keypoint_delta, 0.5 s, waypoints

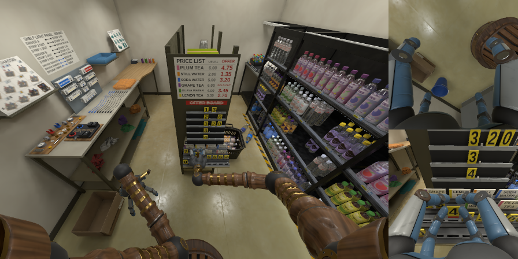R 26 847 639, 0 31 95, 71 67 -22, 35, tips 0 -25 176, 21 0 174, 4 29 177, -29 -4 177. L -356 875 325, 0 100 0, 100 0 0, 195, tips 0 110 179, 110 0 179, 0 -110 179, -110 0 179. Base. Head 0 43. Camera 973, 0 68 73, 100 0 0

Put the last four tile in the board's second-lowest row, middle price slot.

R534410529514507498485480508t500503499i496500499m496488495r510504496 L500500500500500500500500500 B500500500 E500500
